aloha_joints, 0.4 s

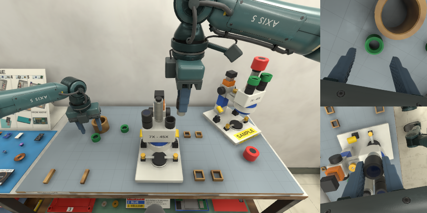R joints 109 26 -83 101 -72 102 -11, 407 -68 1122, 2 0 -100, -100 4 -2, 29. L joints 88 42 -101 76 -89 77 -133, 551 278 885, 1 0 -100, 23 -97 0, 57. Torso joints 394. Base. Head -2 38. Camera 116 -3 1335, 79 -3 -61, -3 -100 0
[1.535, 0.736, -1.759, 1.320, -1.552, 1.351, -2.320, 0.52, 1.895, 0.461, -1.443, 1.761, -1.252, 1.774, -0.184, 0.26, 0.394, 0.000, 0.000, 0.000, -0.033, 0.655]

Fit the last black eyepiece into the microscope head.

[1.534, 0.736, -1.759, 1.320, -1.551, 1.350, -2.321, 0.52, 1.888, 0.377, -1.454, 1.695, -1.275, 1.757, -0.172, 0.15, 0.394, 0.000, 0.000, 0.000, -0.033, 0.655]
